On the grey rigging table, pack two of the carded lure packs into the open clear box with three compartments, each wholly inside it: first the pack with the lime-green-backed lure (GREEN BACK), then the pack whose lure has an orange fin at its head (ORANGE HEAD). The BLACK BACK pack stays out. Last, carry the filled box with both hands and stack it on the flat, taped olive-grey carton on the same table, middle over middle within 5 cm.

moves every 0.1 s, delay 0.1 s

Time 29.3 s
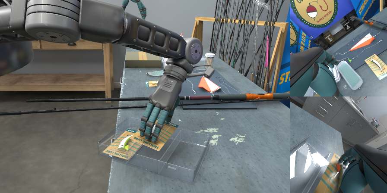C522 R506581397482598507458499409096t515484622i521601625m504601625r488601622e452507372 L479522582501600500400501496096t515512623i521394624m504394625r487393622e389530610

R497512499502499501500
R498515499
R500514500
R501514500
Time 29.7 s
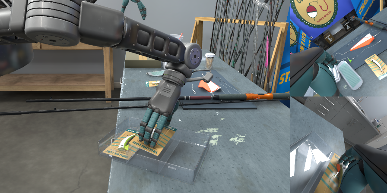C522 R505585397481598509459500409096t515484622i521601625m504601625r488601622e452508372 L479522582501600500400501496096t515512623i521394624m504394625r487393622e389530610

R502514499
R501515499498500496500
R499515500496500491500
R498515501495500489500
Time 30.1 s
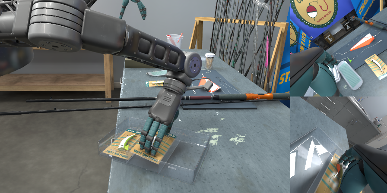C522 R506592397484599507459500409096t515484622i521601625m504601625r488601622e452511372 L479522582501600500400501496096t515512623i521394624m504394625r487393622e389530610

R498513501495500489500e498497497
R498511501496500492500e498497498
R499507501498500496500t499526505i500484502m501493500r500497500e500498501
Re500502500
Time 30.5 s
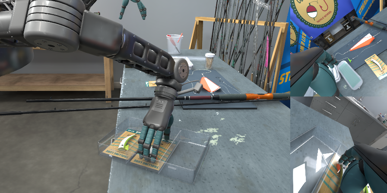C522 R505596397498600501459500409096t515484622i520601625m504601625r487601622e452510371 L479522582501600500400501496096t515512623i521394624m504394625r487393622e389530610

R499506500
R499506500
hold
Rt499519504i500488502m501494501 L500500499t500495501i500505501m500506500r500506500
R499505500t500506502i500496501m500498500r500499500 L501502492501503500500t500489501i500512501m500512500r500512500
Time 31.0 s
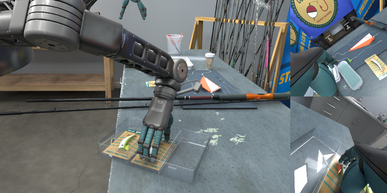C522 R505597397498600501458500409096t514484622i521601625m504602624r487601621e452510371 L479522582501600500400501496096t515512623i521394624m504394625r487393622e389530610

R499504500t500499500i500501500m500501500r500501500 L502504483501506500500t500488501i500514501m500512500r500512500
Rt500497499i500503500m500503500r500503500 L504507473502510500500t500487500i500512500m500512500r500512500
R499502500t500496499i500504500m500506501r500505500 L506510466503512500500t500488500i500511500m500512500r500512500
R499497500t501493495i500512494m500514496r500512496 L507511460503514500500t500488500i500511500m500512500r500512500
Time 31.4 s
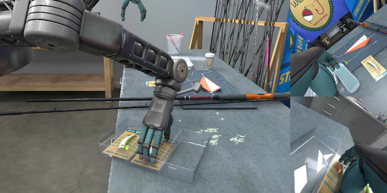C522 R505597397498600501458500409096t514482621i520603624m504602624r487603621e452510371 L480524575501600502400501504076t515499624i521409626m504407625r488406622e393532609

R499490500t501497497i500510495m500514496r500509496 L507512457503515500500t500489500i500511500m500512500r500512500
R500481500t500499498i500506496m501508496 L507512455503516499500t500490500i500504500m500502500r500505500
R500473499500500499500t501503501m501500500 L507512456503516499500t500498500i500503500m500504500r500504500
R498465496t500503502i501499501m500497501 L507511460503515499500t500498500i500503500
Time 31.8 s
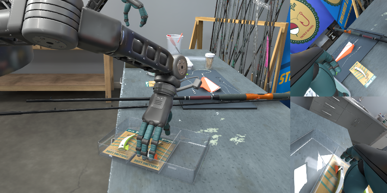C522 R505591397498600501459500409096t515478618i521614619m504616620r487614617e451507369 L484529556503600507404501528049t515484624i521421626m504419625r488420622e407539603

R496461492 L506510466502513499500t501485497i500512498m500508498
R494471486 L504507474502509499500t500499500i500501500m500501500
R492485484i500499500 L503505481501506499500
R494496489 L501503490m500498501
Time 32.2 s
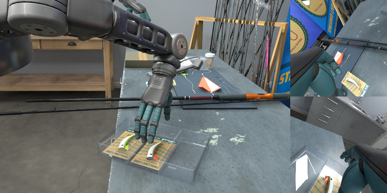C522 R503578393499600500459500409096t515480619i521613620m504614621r487614617e446502363 L486533543505599510410500543037t516478624i521427625m504424625r488422622e414542599

L500501497500501500500
L500500501i500499500
hold
R500500500t500505502i500495503m500494503r500496503 L500501498500501500500
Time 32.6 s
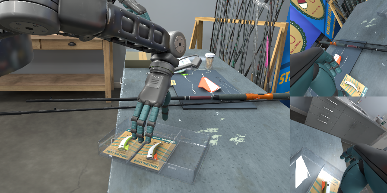C522 R502578391499600500459500409096t515481619i521612620m504614621r487614617e445501363 L487533541506599510411500545045t515483624i521423626m504423625r488422622e414542598

R499499499t500513505i500489505m500488504r500490504 L502503489501504499500
R499499498499500498500i500489505m500488504r500489504 L504507478501508499500
R499499496499500497500t500509503i500489503m500489502r500489502 L506511465502512498500
R498499496499500497500t500505501i500490501m500487500r500486501 L507513456503516498500
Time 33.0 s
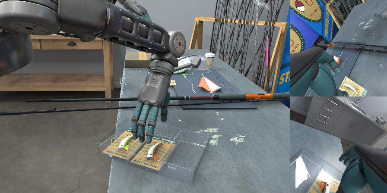C522 R502577390500600500459500409096t515492624i521602625m504602625r487604621e445501362 L488535535507599511415501552046t515483624i521423626m504423625r488422622e419544595

R497499496498500496500t500504500i500488500m500489500r500488500 L508514450503518497500
R497499495498500495500i500489500m500488500r500488500 L508515448503519497500
R497499495498500495500t500509500i500489500m500488500r500488500 L508516448503519497500
R496499494497500495500t500512500i500489500m500488500r500488500e495496495 L508516448503519497500
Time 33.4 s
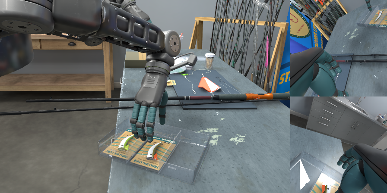C522 R501577388506600498459500409076t515497624i521588626m504588626r487589622e442500359 L492541514514598514431500572046t515483624i521423626m504423625r488422622e429548584

R496500494497500494500t500512500i500491500m500495500r500495500e494495494 L509516448502519496500
R496499493497500493500t500512500i500495500m500496500r500495500 L509516448502519496500
R496500493497500493500t500501500i500499500 L508517448501519496500
R495500493497500494500t500507500i500495499m500495499 L508516448501519496500
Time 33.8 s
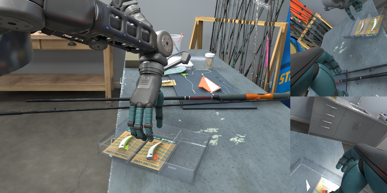C522 R500577385515599493459500409053t515511624i521578626m504579625r487579622e440499356 L496548492523597512453500588046t515483624i521423626m504423625r488422622e438551571

R495500493497500494500t500504500i500499500m500499500r500499500 L508516449501519495500
R496500493497500493500 L508516449501519495500
R496500493497500493500t500505500i500499500m500499500 L508516449500519495500
R496501493497500494500t500501500i500501500m500501500 L508516449500519496500
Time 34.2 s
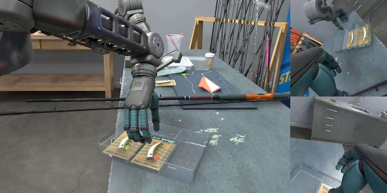C522 R499577382525596489459500409047t515515624i521577626m504577625r487578622e437499353 L500555470531595507480500598046t515483624i521423626m504423625r488422622e444552557

R496501493497501494500 L509516449500519496500
R496502494497500494500m500501500 L509515449500519495500
R496502494497500494500 L509515449499518495500
R496503495498500494500 L509517449499518495500
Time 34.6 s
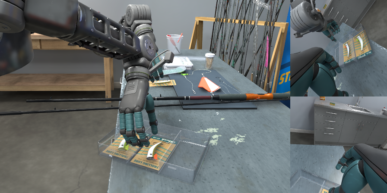C522 R497577379533593485459500409046t515516624i521577625m504577625r487578622e435499351 L504561448538593498507499600046t515483624i521423626m504423625r488422622e449552541

R497503495498500495500 L509520450498519495500
R497504495498500496500 L508522452498518495500
R498505496498500497500 L507527458498516496500e503491468
R498506497499500497500 L506531466499513497500e504485477
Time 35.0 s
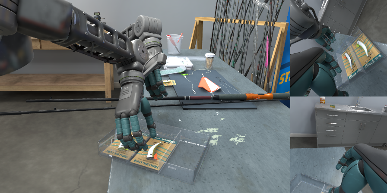C522 R496578377540590482458500409046t515516624i521577625m504577625r487578622e433500349 L508570427541590485533500594046t515483624i521423626m504423625r488422622e450550525

R499506499 L505529481499507498500e503489489
R499505500 L502523492499503499500e502494497
R500503500 L501514499e501498502
hold
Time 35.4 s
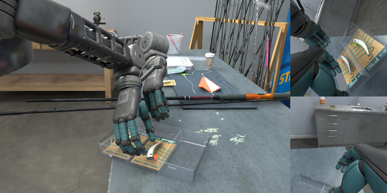C522 R496581377541589481458500409046t515516624i521577625m504577625r487578622e433501349 L509581419542589481542500591046t515483624i521423626m504423625r488422622e451547522

R500500500499500500500
R500500500
hold
R500502500t500505500i500495500m500495500r500495500 L500501500t500495500i500505500m500505500r500505500
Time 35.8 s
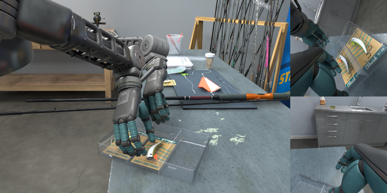C522 R496581377541589481459500409046t515516624i521577625m504577625r487578622e434501349 L510582419542589480542500591046t515483624i521423626m504423625r488422622e451547522

R500508501500501499500 L501508500e501499500
R501515502501502499500t500505500i500495500m500495500r500495500 L501515500500501500500t500495500i500506500m500505500r500505500e501497501
R500519501t500504500i500495500m500495500r500495500 L501519501t500496500i500506500m500505500r500505500e502496501
R500518500t500504500i500495500m500495500r500495500 L501518501t500496500i500506500m500505500r500505500e501497502
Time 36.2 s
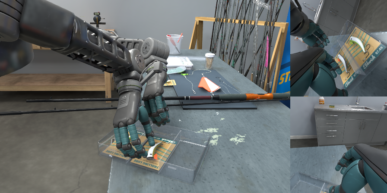C522 R496585377542589481457501410036t515521624i521572625m504572625r487573622e435503350 L510586419542589480543500590035t515479624i521428626m504428625r488427622e451546522

R500514500t500504500i500495500m500495500r500495500e503511500 L500514501t500496500i500506500m500505500r500505500e501498502
R500508501t500504500i500494500m500495500r500495500e501511498 L500510501t500496500i500506500m500505500r500505500e501498501
R500504500t500505500i500495500m500495500r500495500e499507497 Lt500495500i500506500m500505500r500505500
Rt500505500i500494500m500495500r500495500 Lt500495500i500506500m500505500r500505500
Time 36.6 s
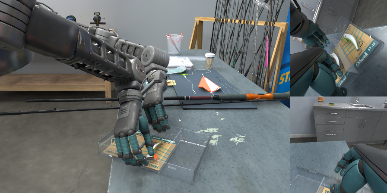C522 R496590377542589481457501410025t515525625i521565626m504566625r487566622e436507350 L510591420542589480543500590024t515474625i521436626m504434625r488433622e452545523

Rt500505500i500494500m500495500r500494500 Lt500495500i500506500m500505500r500505500
Rt499505500i500494500m500495500r500495500 Lt500495500i500506500m500505500r500505500
Rt499505500i500494500m500495500r500494500 Lt500495500i500506500m500505500r500505500
Rt500505500i500494500m500495500r500494500 Lt499495500i500507500m500505500r500505500
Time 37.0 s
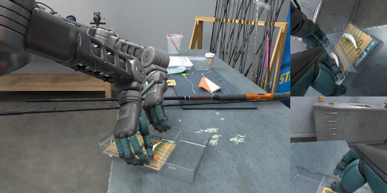C522 R496590377542589481457501410013t515531625i521558626m504560625r487560622e436507350 L510591420542589480543500590011t516468625i521443626m504441625r488440622e452545523

Rt500505500i500494500m500495500r500494500 Lt499495500m500505500r500505500
Rt500505500i500494500m500495500r500494500 Lt500495500i500504499m500505500r500505500
Rt500505500m500495500 Lt500494500i500502499m500505500r500505500
Rt500502499m500500499r500495500 L500500500t500498500i500504499m500501500r500507500
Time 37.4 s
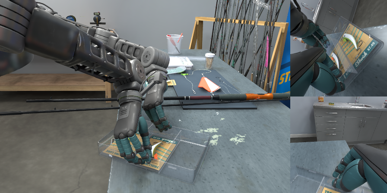C522 R496590377542589481457501410002t515536625i521552626m504554625r487553622e436507350 L510591419542589480543500590001t515463625i521448626m504446626r488446622e452545523

Rt501509497i499494498m500499499r501497499 Lt501491496i499509497m500502498r500507500
Rt502517493i499490495m500497497r501496498 Lt502483493i499514495m500504497r500503499
Rt503523490i499487494m500495497r501495498 Lt503477490i498515494m500505497r501504498
Rt502522491i499488495m500496498r501496498 Lr501505498
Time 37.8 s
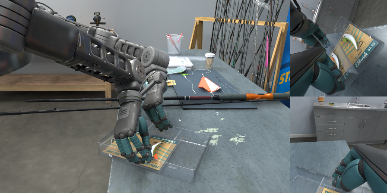C522 R496590377542589481457501410000t515538624i521551625m504552624r487551622e436507350 L510591419542589480543500590000t515463624i522450626m504448624r487450622e452545523

Ri498488495 Lt502477491r501504498
Rr501495498 Lt503477491
R500499500r500496498
R500495500 L500495500
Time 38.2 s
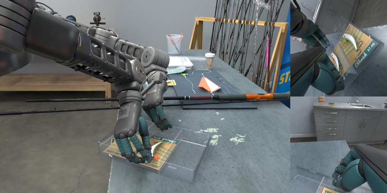C522 R496590377542589481457501410000t515538624i521550625m504552624r487551622e436507350 L510591419542589480543500590000t514462624i517450625m504449624r487450622e452545523

R500489500 L500489500e504489502
R501480500 L501480501e507480504
R502473503500499500500 L501472504500498500500
R506464509500496500500 L501464512500496500500
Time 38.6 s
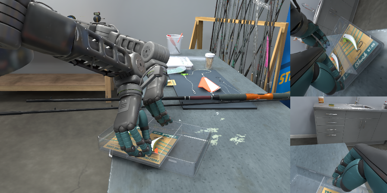C522 R496583378542589481458501409000t515538624i521550625m504552624r487551622e434504349 L510584420542589480542500591000t514462624i517450625m504449624r487450622e453539525

R511459517500493500500 L501460521500493501500
R519462528500489500500 L503463532501488501500
R525470536500486500500 L503470541501485500500
R527479541500484500500e517485525 L502479546500484500500
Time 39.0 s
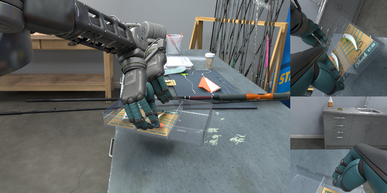C522 R504567388544589487472501404000t515538624i521550625m504551624r487551622e437498353 L511568432545589487528499596000t514462624i517450625m504449624r487450622e455531538

R528485543500483500500 L502485546500483501500
R528489544500483500500 L502490545500483501500
R529492544500483500500 L502492544500483500500
R527493543500484500500 L502493542500483500500
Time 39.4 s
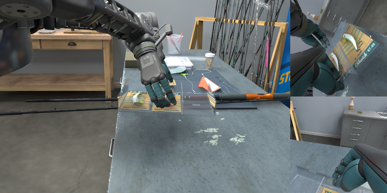C522 R515562408546589498496500400000t515538624i521550625m504551624r487551622e444494364 L511563452546589498504500600000t514462624i517450625m504449624r487450622e451527556

R525494540500485500500 L502493538500485500500i502515494m501503499
R520495531500488499500 L502495529500488501500
R514497521500492499500 L502497520501492501500i501514495
R507498509 L501498510501496500500i497511496r500503499
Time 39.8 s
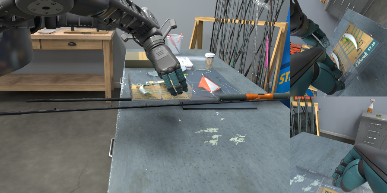C522 R523560421546589506513500401000t515538624i521550625m504551624r487551622e448493372 L512561464545589505487500599000t516462625i524450625m505449625r488451621e448526564

hold
R501500498
R501500498 Lt500478491i498513495m500505498
hold
B501500504
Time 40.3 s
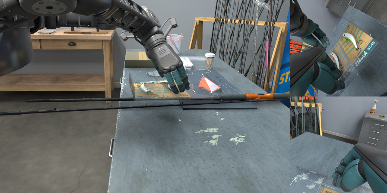C522 R524560423546589507515500401000t515538624i521550625m504551624r487551622e449493374 L512561466546589507485500599000t516461624i523449626m505448625r487451622e448526566

R500500498500500500500 B503500510
B505500518
Lr501503498 B508500526
B510500533
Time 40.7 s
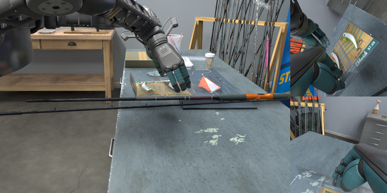C522 R526560427545589508518500402000t515538624i521550625m504551624r487551622e452493376 L513561469546589508482500598000t516461624i524449626m504448625r487451622e446526568

B513499540
B515498547
B517498553
B519498559
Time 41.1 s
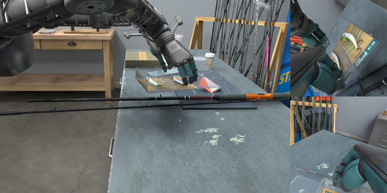C522 R535560445544589513529500404000t515538624i521550625m504551624r487551622e468493386 L517561486545589513471500596000t516461624i524449626m504448625r487451621e439526576

L500501500500500501500 B522496564
B524494569
B526493574
Rm501497499r501495498 B527491578
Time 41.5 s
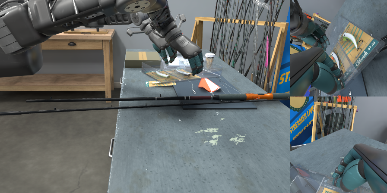C522 R547560480540589522548500412000t515538624i521550625m504551624r487551622e496493411 L521561516540589522452500588000t516461624i524449626m505448625r487451621e424526590

B528489581
Li496514494m500505497r501501500 B529487583
B529484585
B528482587
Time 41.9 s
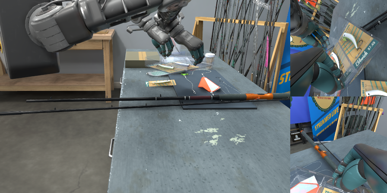C522 R552560514535589530565500424000t515538624i521550625m504551624r487551622e514493433 L519561544535589530435500576000t516462624i524449626m504448625r488451621e411526595

B527480587
B526479587
B525477586
B523476585
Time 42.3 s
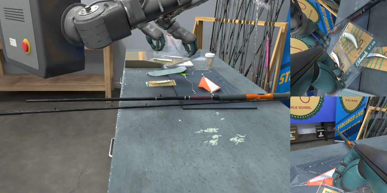C522 R549560557525589538584500446000t515538624i521550625m504551624r487551622e538493473 L509561577525589538416500554000t517462625i526450626m504449625r488451621e389526595

B520476582
Li494515494 B517476579
B515477576
Li493516493 B513478573
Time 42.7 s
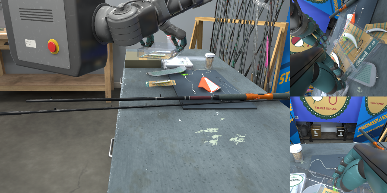C522 R537560588515589543594500467000t515538624i521550625m504551624r487551622e546493502 L494561597515589543406500533000t517462625i527450626m504449624r488452621e373526586

B510479568
B508480562
Li499514495 B507482556
B505484550
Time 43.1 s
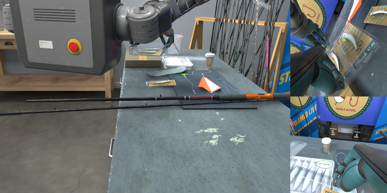C522 R522560608507589545599500486000t515538624i521550625m504551624r487551622e547493525 L478561609507589545401500514000t514462625i518450625m504449624r488450621e362526575

B504486544
B503489537
B502491530
B501493523
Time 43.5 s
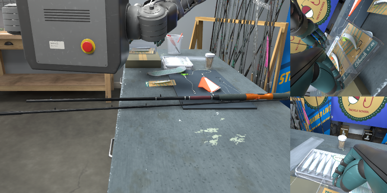C522 R510560618501589546600500498000t515538624i521550625m504551624r487550622e546493537 L466561614501589546400500502000t514462624i517450625m504449624r488450622e356526567

Rt503521492i499489496r502494497 B501496515
B500498507
hold
Rt503522491r501496498
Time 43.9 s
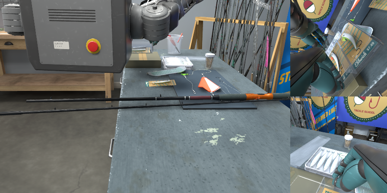C522 R506560621499589546600500502000t515537624i521550625m504551624r488550622e545493540 L462561615499589546400500498000t514462624i517449625m504449624r488450622e355526564

hold
hold
hold
R502502509 L502502509
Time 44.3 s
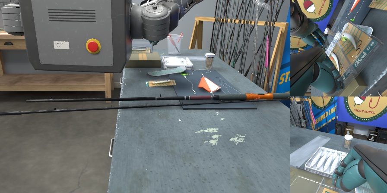C522 R506560621499589546600500502000t515537624i521550625m504551624r488550622e545493540 L463561615499589546400500498000t514462624i517449625m504449624r488450622e355526564

R504504520 L504504520
R506507533 L506507532
R507509541500499500500 L507509540500499500500
R508510546 L508510545
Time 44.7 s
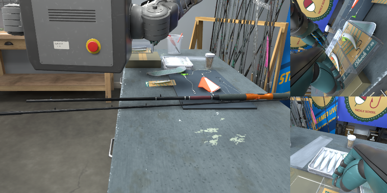C522 R508562628499589546600500502000t515537624i521550625m504551624r488550622e542496543 L464563622499589546400500498000t514462624i517449625m504449624r488450622e359527565

R509510548 L508510548
R509513547501499500500 L508514547501499500500
R508517543 L508517543e537505502
R506520532 L506520532e530504500
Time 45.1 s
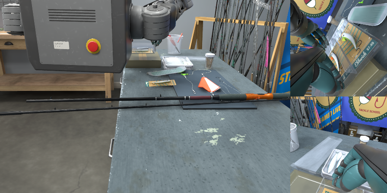C522 R511567648499589546600500503000t515537624i521550625m504551624r488550622e532503550 L467568641498589545400500497000t514462624i517449625m504449624r488450622e372530567

R504521520 L503521521
R502517510 L501517510
R501513503 L501512503
R500509501 L500508501t502477490i502515494m500504498r500502499
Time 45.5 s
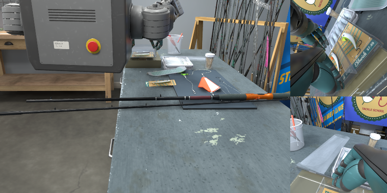C522 R512575658498589546600500503000t515537624i521550625m504551624r488550622e524512554 L469577651498589545400500497000t514462624i517449625m504449624r488450622e383533567

R500507500 L499507501
R500504500 L499505500
L500502500
hold
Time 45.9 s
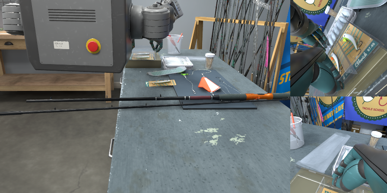C522 R512578658498588547600500503000t515537624i521550625m504551624r488550622e524513554 L469578651498589546400500497000t513462624i517450625m504449624r487450621e383534567

hold
Rt501512496i499495498m500499499r500498499 Lt501488496i502508497m500502499r500501500
Rt499500500i500501500m500499500r500499500 Lt500499500i500499500m500500501r500500501
R500500500t500498500i500502501m500502500r500502500 Lt500502500i499498500m500498500r500498500
Rt500496500i500505501m500505500r500505500 L499501500t500504500i498496500m500496500r500495500
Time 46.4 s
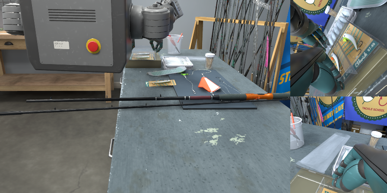C522 R513578658499589547600500503001t515535625i521550625m504551624r488550622e524513554 L469578651498589546400500497001t513464625i517448626m504448625r487449622e383534567

R499496499t500491499i501516500m500511500r500511500 L499497500t501509499i498487500m500487500r500488500
R500492500t500485499i501524498m500514501r500515500 L500492500t501515499i500481500m500483501r500483500
R500486501t500490500i500519498m500513501r500511500 L501486500t501510500i502487500m500487501r501489499
R500482500t500496500i499509499r500510500 L501482500t501505500i503492500r500491500
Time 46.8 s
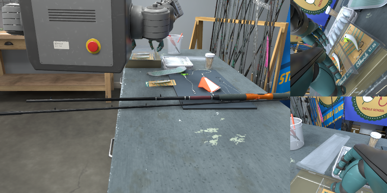C522 R513575658499589546600500503030t515523624i522570624m504565625r488565622e524512554 L469576651498589546400500497029t514476624i517432625m504432625r488434621e383532567

R499473499t500502500i499500501 L500473499t501500500i504498500r500496500
R500465497t500502500 L499465497
R499459491 L499459490i502500500
R499459482i500499500r499500500 L499458482e484479502
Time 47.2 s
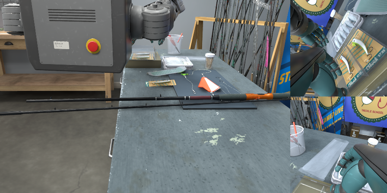C522 R512561656499588547600500503031t515524624i521570625m504569625r488570622e527504552 L469562649498589546400500497031t515476624i520430625m504431626r488430621e380527568

R497465474 L498465475e478481500
R497473471 L497474472
R497482476 L497483475
R498489482 L498490481
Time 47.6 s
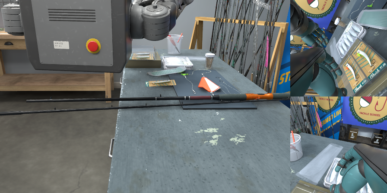C522 R512550647499588547600500503030t515524624i521570625m504569625r487570622e534496547 L468551640498589546400500497031t515476624i521431625m504431626r488430621e373521568

R499495490 L499495490
hold
hold
hold
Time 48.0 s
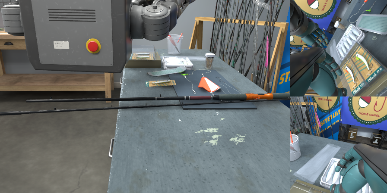C522 R511548643499589546600500503030t515524624i521570625m504569625r487570622e537494545 L467549636498589546400500497031t515476624i521431625m504431626r488430621e370520568

hold
hold
hold
hold
